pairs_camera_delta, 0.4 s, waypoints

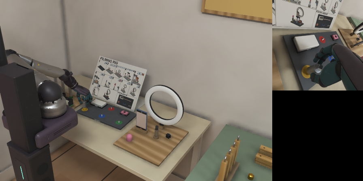R -344 76 1889, -3 88 47, 99 -2 12, 28, tips 15 25 124, 24 68 125, 6 68 125, -10 40 66, -21 39 59. Base. Camera 1781, 2 -88 -47

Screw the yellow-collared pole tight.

position x=+1 y=+0 z=-1 rotation rx=+0.9 ry=-38.4 rz=-21.1 grip=-12 thumb thumb_x=+0 thumb_y=+5 thumb_z=+0 index index_x=+0 index_y=-6 index_z=+0 middle middle_x=+0 middle_y=-6 middle_z=+0 ring ring_x=+0 ring_y=+0 ring_z=-1 little little_x=+0 little_y=+0 little_z=+0 | base forward=+0 left=+0 turn_left=+0.0
